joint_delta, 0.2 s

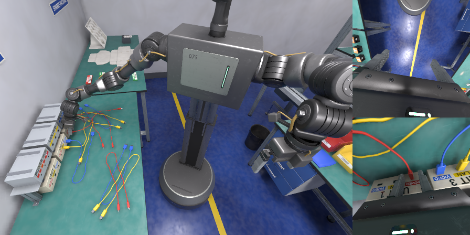R joints -3 46 29 54 -49 -44 71, 327 -778 38, 18 -27 -94, 83 55 0, 36. L joints 133 44 -118 133 -73 24 -157, 402 292 452, 0 0 -100, -48 88 0, 110. Torso joints 927. Camera 735 75 883, -67 -21 -71, -35 93 5

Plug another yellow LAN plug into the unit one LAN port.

R462502533562441494522500 L501501500501500500500500
